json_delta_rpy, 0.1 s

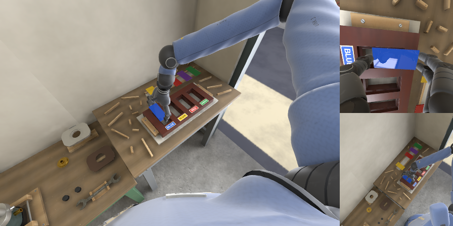R 652 -73 66, 10 18 -98, 88 44 17, 114, tips 0 -71 177, 15 65 178, -15 65 178. Base. Head -13 53. Camera 130 -24 742, 58 -13 -80, -23 -97 0

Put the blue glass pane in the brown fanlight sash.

{"arm": {"position": {"x": -0.1, "y": 0.4, "z": -2.8}, "rotation": {"roll": -1.8, "pitch": -0.5, "yaw": -0.6}, "grip": 0.65}, "base": {"forward": 0.1, "left": 0.0, "turn_left": 0.0}}
